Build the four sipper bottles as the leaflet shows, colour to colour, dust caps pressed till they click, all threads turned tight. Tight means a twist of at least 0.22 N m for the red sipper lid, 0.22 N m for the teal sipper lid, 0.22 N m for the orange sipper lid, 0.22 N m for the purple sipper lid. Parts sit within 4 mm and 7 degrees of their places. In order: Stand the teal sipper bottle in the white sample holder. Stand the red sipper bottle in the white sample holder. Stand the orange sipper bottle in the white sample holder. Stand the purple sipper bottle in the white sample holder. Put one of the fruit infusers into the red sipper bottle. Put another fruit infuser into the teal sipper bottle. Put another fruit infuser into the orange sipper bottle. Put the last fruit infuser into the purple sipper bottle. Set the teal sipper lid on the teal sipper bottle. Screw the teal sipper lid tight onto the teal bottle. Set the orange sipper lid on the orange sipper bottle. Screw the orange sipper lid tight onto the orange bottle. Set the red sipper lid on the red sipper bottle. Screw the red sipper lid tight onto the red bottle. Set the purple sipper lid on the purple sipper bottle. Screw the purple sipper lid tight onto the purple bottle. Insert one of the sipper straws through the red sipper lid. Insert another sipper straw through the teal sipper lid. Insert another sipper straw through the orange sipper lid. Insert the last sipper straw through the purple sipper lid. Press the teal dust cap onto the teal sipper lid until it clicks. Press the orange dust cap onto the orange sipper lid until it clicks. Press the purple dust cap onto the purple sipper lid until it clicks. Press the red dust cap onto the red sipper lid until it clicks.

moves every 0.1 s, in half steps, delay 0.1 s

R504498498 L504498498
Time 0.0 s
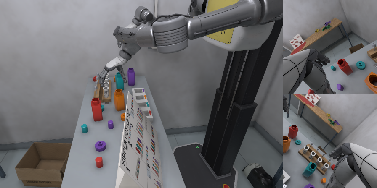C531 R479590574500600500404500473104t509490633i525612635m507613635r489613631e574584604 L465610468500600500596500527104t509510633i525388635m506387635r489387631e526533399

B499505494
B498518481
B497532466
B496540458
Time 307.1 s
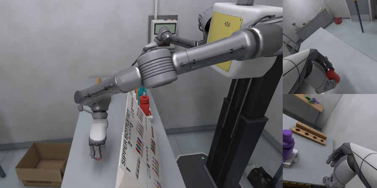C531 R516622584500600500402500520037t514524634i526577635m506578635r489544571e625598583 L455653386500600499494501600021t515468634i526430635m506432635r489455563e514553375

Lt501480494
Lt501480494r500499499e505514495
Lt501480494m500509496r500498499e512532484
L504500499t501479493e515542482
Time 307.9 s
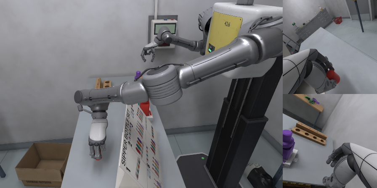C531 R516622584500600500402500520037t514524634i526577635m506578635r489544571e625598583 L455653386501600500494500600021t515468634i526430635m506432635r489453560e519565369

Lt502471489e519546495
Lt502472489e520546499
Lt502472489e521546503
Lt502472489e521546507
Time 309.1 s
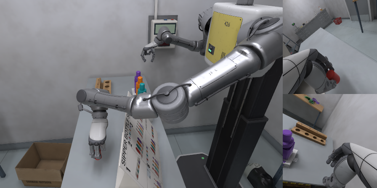C531 R516622584500600500402500520037t514524634i526577635m506578635r489544571e625598583 L455650386499600499497501600022t515469634i526430635m507432635r489453560e525576366

L503408510502528500500t501477493i498512496m500509496e481414454
L504396526502538500500t501474491i498514495m500511495e480398459
L507410558502546498500t502471490i498515495m500512495e480418485
R502498500 L507434588502552498500t502471489e481448509
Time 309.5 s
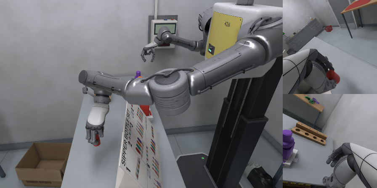C531 R516622584500600500402500520037t514524634i526577635m506578635r489544571e625598583 L455631393499600500524500597021t515469634i526431635m507432635r489453560e521558358

L508460606502554500500t502471489m499513494e483476525
L509476614502558500500t502471489e483488535
L513484615502562500500t502471489i497515495
L519482612502564502500t502472489
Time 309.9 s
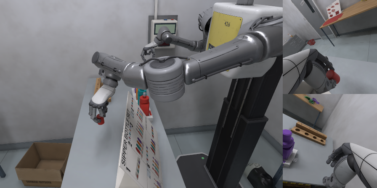C531 R516622584500600500402500520037t514524634i526577635m506578635r489544571e625598583 L457625418499600501563500577021t515468634i527430635m506432635r489453560e517553364

L531482611502564502500t502472490
L542482607502566502500t502472490
L557482601502564502500t502472490e494494515
L570480593502564500500t502471490
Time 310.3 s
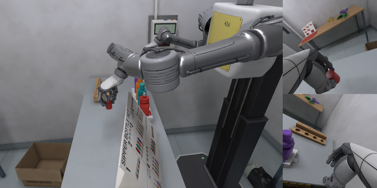C531 R516622584500600500402500520037t514524634i526577635m506578635r489544571e625598583 L465621442499600501592501538021t515469634i526430635m506432635r489453560e515550369

L583482581502562500500t502471490
L593484571504558499500t502471490
L600484564504554499500t502471489
L604484559502552500500t502471489e497496507
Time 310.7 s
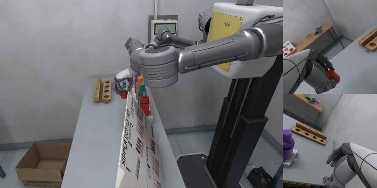C531 R516622584500600500402500520037t514524634i526577635m506578635r489544571e625598583 L485618458499600503600501495021t515469634i526430635m506432635r489453560e514547370

L606486557502546500500t502471489e496504515
L596494550502538500500t501471489e495506521
L572508538502526498500t501471489
L548516523502516498500t501471489
